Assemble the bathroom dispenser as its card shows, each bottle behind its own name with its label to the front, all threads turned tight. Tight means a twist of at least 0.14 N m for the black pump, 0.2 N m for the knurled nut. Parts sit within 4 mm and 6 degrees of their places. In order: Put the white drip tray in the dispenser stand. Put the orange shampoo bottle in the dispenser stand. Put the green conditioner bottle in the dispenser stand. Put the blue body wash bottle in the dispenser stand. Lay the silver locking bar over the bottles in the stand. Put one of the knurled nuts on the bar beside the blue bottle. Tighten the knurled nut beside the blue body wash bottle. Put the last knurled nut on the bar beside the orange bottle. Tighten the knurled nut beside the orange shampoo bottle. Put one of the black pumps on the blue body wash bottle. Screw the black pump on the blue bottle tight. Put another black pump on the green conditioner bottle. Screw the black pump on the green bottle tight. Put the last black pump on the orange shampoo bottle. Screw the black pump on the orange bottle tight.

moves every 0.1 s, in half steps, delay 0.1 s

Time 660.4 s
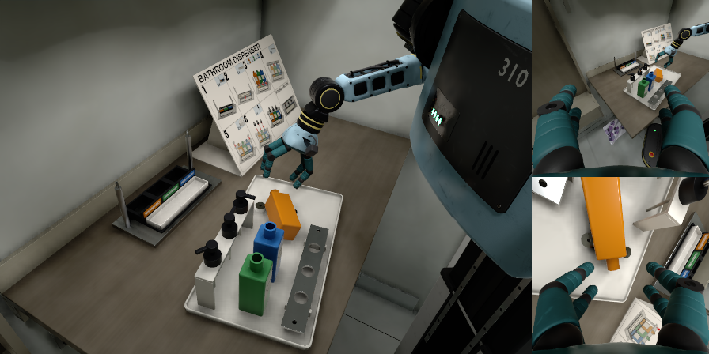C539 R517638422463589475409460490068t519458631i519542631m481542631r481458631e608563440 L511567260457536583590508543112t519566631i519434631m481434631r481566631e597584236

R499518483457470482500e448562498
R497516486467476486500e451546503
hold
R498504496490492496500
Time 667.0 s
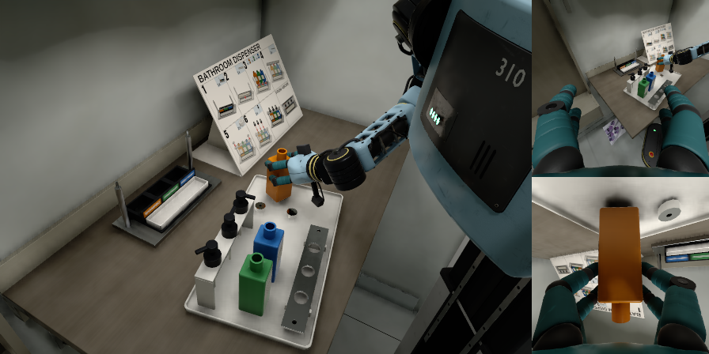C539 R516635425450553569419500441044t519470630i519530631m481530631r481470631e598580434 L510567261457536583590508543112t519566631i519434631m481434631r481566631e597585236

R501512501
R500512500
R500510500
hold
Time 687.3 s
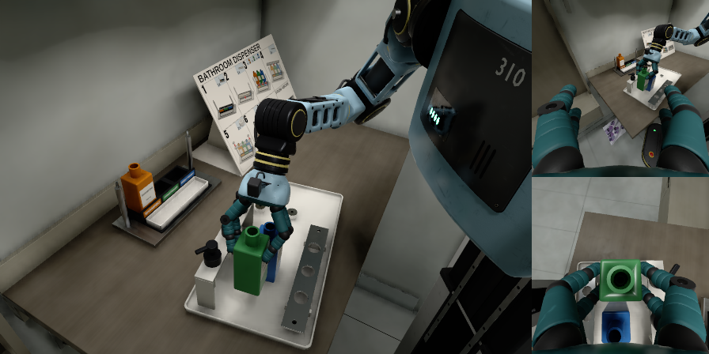C539 R499617349482583447405500532044t519470630i519530631m481530631r481470631e558590434 L510567260457536583590508543112t519566631i519434631m481434631r481566631e597584236

R438388576500506500500
R427424602500508500500
R420464622500508500500
R415494633500508500500
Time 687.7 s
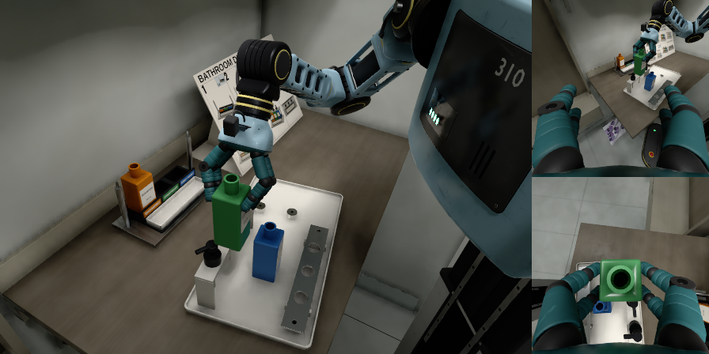C539 R489598359480583448406500535044t519470630i519530631m481530631r481470631e549586437 L510567260457536583590508543112t519566631i519434631m481434631r481566631e597584236

R412514636500508500500
R412524636500510500500
R412530636501510501500
R412534636501510501500
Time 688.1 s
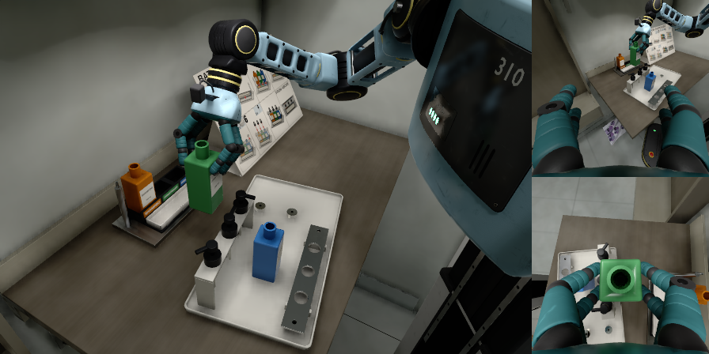C539 R475599381479583448408501539044t519470630i519530631m481530631r481470631e549581442 L510567261457536583590508543112t519566631i519434631m481434631r481566631e597584236

R415538636501508501500
R416542635501508501500
R413546629501508501500
R407550618501508501500
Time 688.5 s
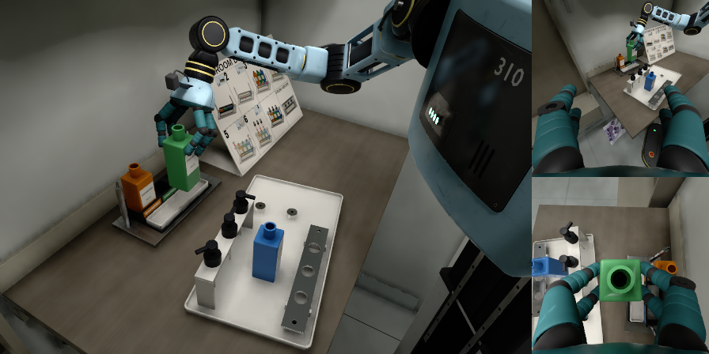C539 R460605402477583449410501543044t519470630i519530631m481530631r481470631e546578444 L510567261457536583590508543112t519566631i519434631m481434631r481566631e597584236

R412556593503508503500
R420560565
R445560536
R468552517503504503500
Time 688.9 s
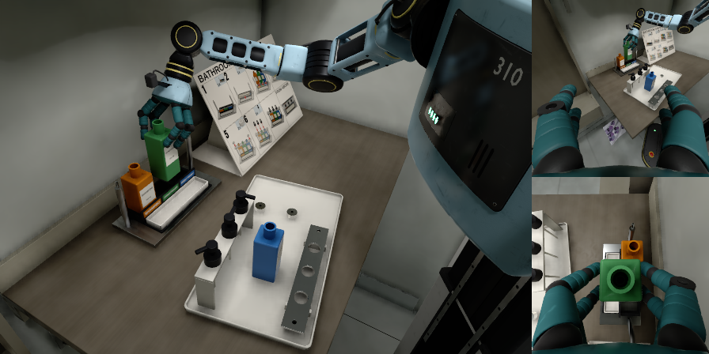C539 R445614419475582449411501546044t519470630i519530631m481530631r481470631e535576441 L510567261457536583590508543112t519566631i519434631m481434631r481566631e597584236

R489534506
R497518503
R501506501
hold
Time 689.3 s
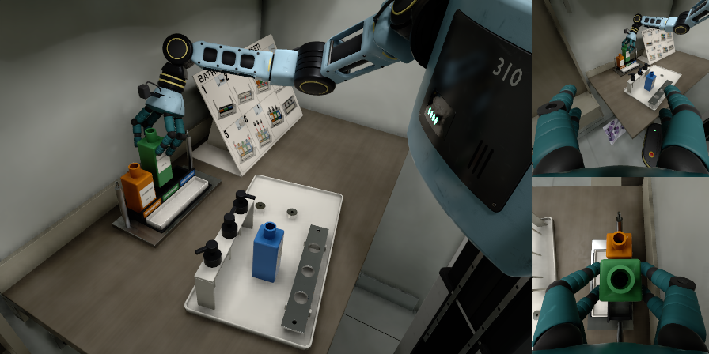C539 R441620421474583450412500547044t519470630i519530631m481530631r481470631e532576438 L510567261457536583590508543112t519566631i519434631m481434631r481566631e597584236

hold
hold
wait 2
R504496498
hold
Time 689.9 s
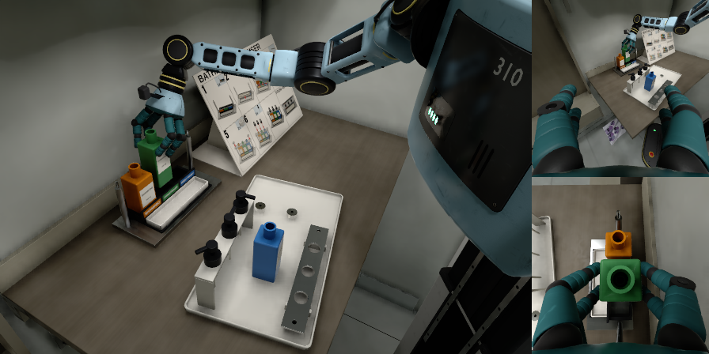C539 R441621421473583451412500547044t519470630i519530631m481530631r481470631e532576438 L510567261457536583590508543112t519566631i519434631m481434631r481566631e597584236

hold
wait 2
R504498498501500499500
R504500498
R503504497
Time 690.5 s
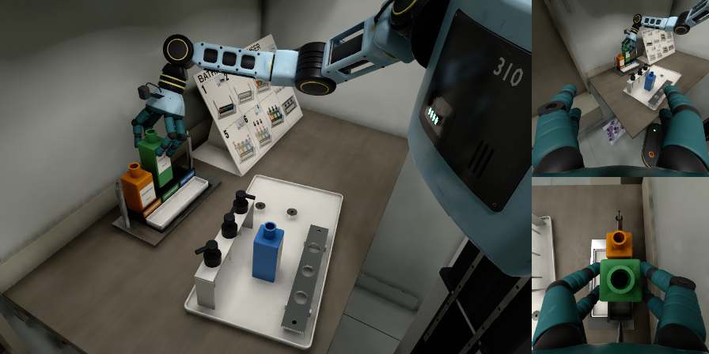C539 R441620421473583451412500548044t519470630i519530631m481530631r481470631e532576438 L510567261457536583590508543112t519566631i519434631m481434631r481566631e597584236

R503508497
R503510497
R503512500
R503514500
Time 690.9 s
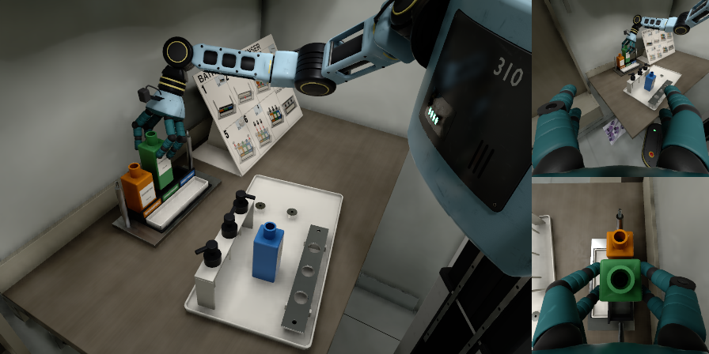C539 R441622421474583451412500547044t519470630i519530631m481530631r481470631e532577437 L510567261457536583590508543112t519566631i519434631m481434631r481566631e597584236

R503514500
R503514500
R503512500
R503512500
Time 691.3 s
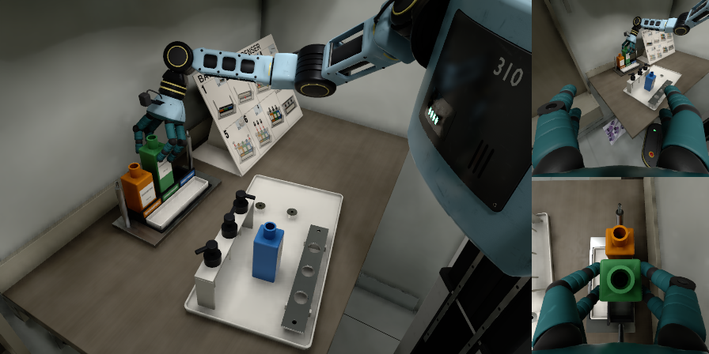C539 R441624421474583451412500548044t519470630i519530631m481530631r481470631e532577437 L510567261457536583590508543112t519566631i519434631m481434631r481566631e597584236

R503514500
R503514500
R503514500
R503512500
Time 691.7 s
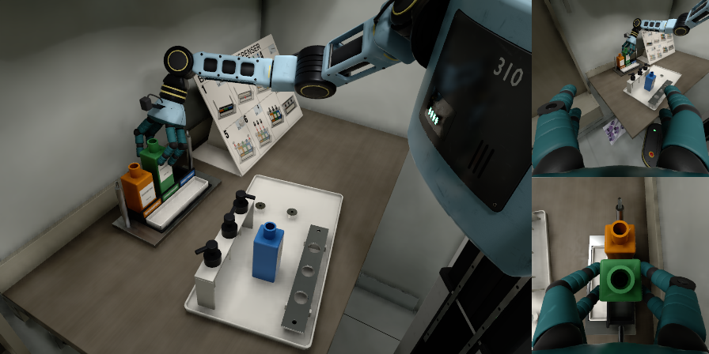C539 R442627421474583451412500547044t519470630i519530631m481530631r481470631e532578436 L510567261457536583590508543112t519566631i519434631m481434631r481566631e597584236

R503512500
R503512500
R501514501
R501514501
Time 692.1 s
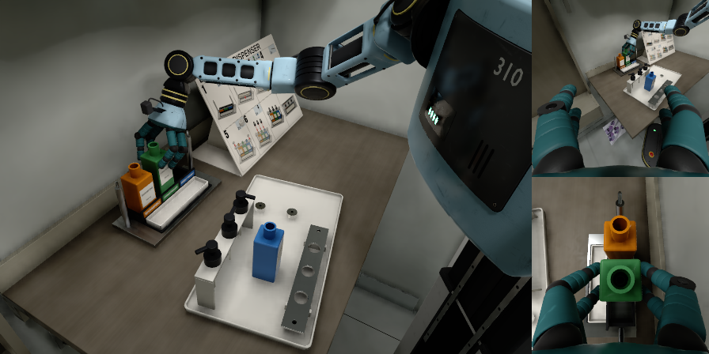C539 R442629421474583451412500547044t519470630i519530631m481530631r481470631e532578436 L510567261457536583590508543112t519566631i519434631m481434631r481566631e597584236

R501512499
R501512499
R503514500
R503514500
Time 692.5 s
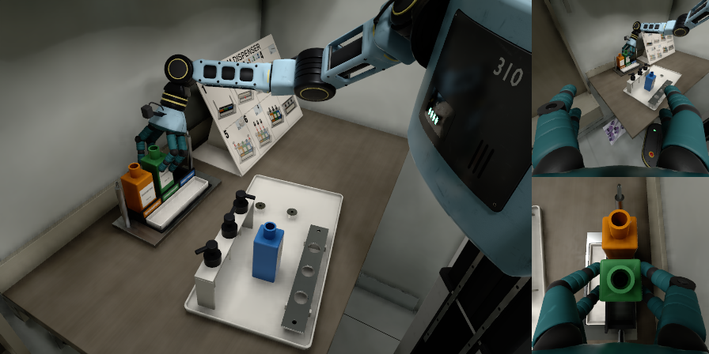C539 R441632421474583451412500548044t519470630i519530631m481530631r481470631e531579435 L510567261457536583590508543112t519566631i519434631m481434631r481566631e597584236

R503514500
R503512500
R503512500
R503510500
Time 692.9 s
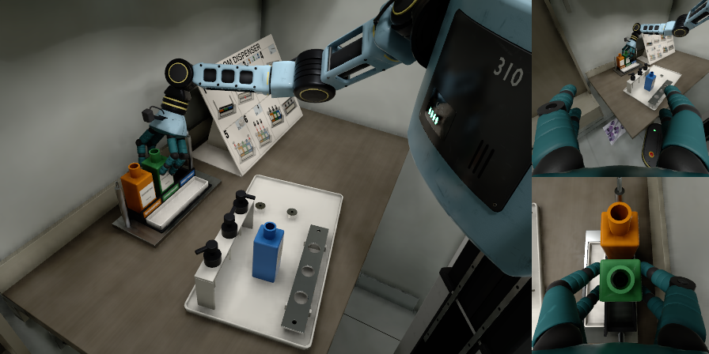C539 R442634421474583451412500547044t519470630i519530631m481530631r481470631e531579434 L510567261457536583590508543112t519566631i519434631m481434631r481566631e597584236

R501498501
hold
R500498500
hold
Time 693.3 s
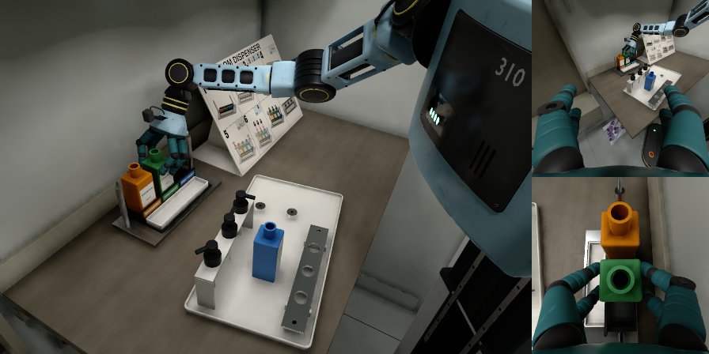C539 R442634421474583451412500547044t519470630i519530631m481530631r481470631e531579434 L510567261457536583590508543112t519566631i519434631m481434631r481566631e597584236

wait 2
Rt500510498i500483495m500483495r500517496
Rt500503499i500495499m500495499r500505499
Rt500499500i500501500m500501500r500499500
Rt500497500i500503500m500503500r500497500
Rt500495500i500505500m500505500r500495500
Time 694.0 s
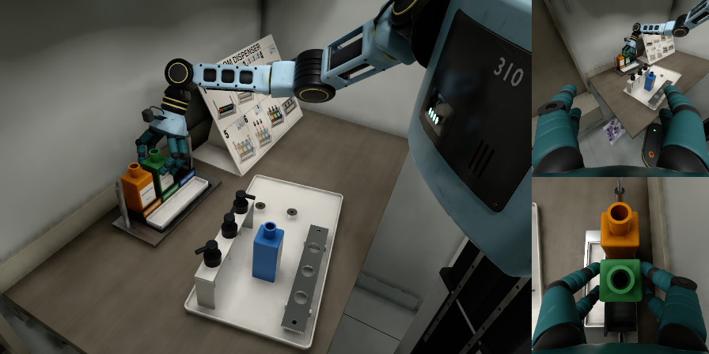C539 R442634421474583451412500547047t519468630i519532631m481532631r481468631e531579434 L510567261457536583590508543112t519566631i519434631m481434631r481566631e597584236

Rt500494500i500506500m500506500r500494500
Ri500504500m500504500r500496500
Rt500498500i500502500m500502500
hold
Rt500500501
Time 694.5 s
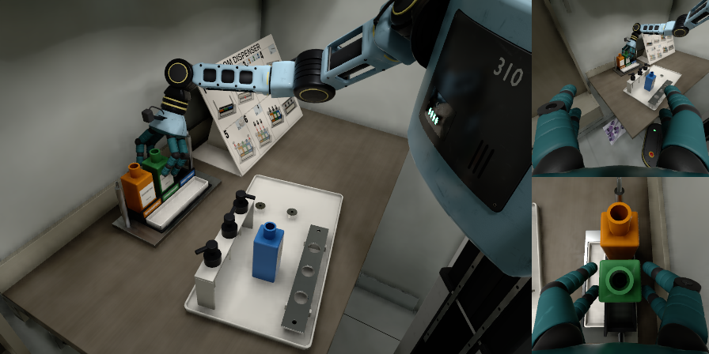C539 R441634421474583451412500548058t519462631i519537631m481537631r481463631e531579434 L510567261457536583590508543112t519566631i519434631m481434631r481566631e597584236

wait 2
R503486500
R503468500t500496500i500505500m500505500r500495500
R506440500501498499500
R511416497t500496500
R535402483504496498500
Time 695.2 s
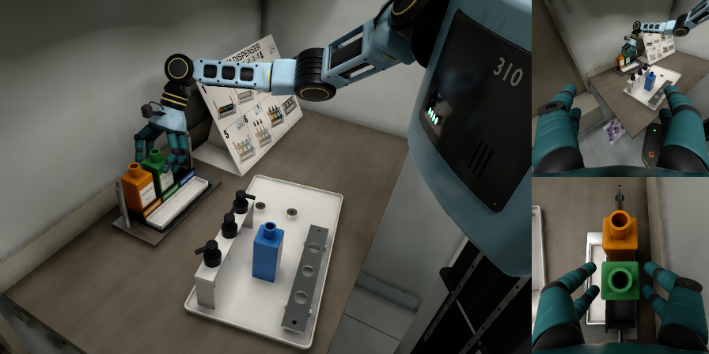C539 R442629421474583451412500547064t519460631i519540631m481540631r481460631e532578435 L510567261457536583590508543112t519566631i519434631m481434631r481566631e597584236

R564404464508494497500
R594430437513492495500
R616460416514492494500
R626486402514490494500
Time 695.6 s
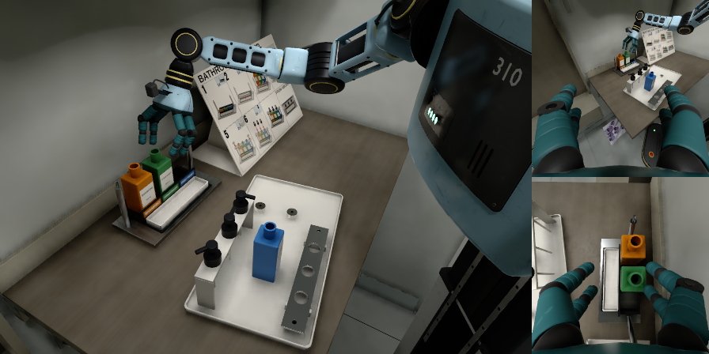C539 R449615416476586455411499545068t519458631i519542631m481542631r481459631e539577442 L510567261457536583590508543112t519566631i519434631m481434631r481566631e597584236

R629500396515488492500
R628506395514488491500
R629508396515488490500
R628510395515488490500
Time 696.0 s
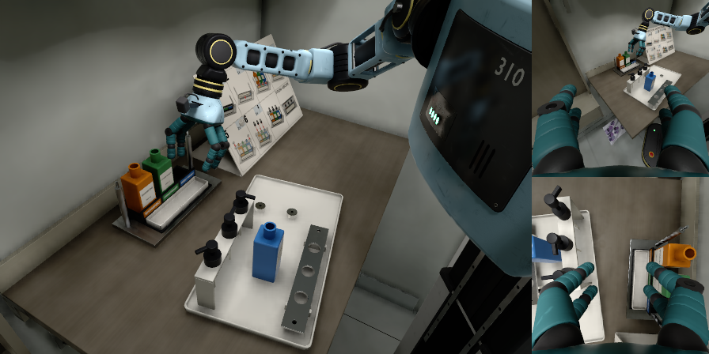C539 R470614400481591463409497541068t519458631i519542631m481542631r481459631e551578446 L510567261457536583590508543112t519566631i519434631m481434631r481566631e597584236

R628512395515488490500
R628514397514488491500
R625514403512490492500
R617518418510492493500
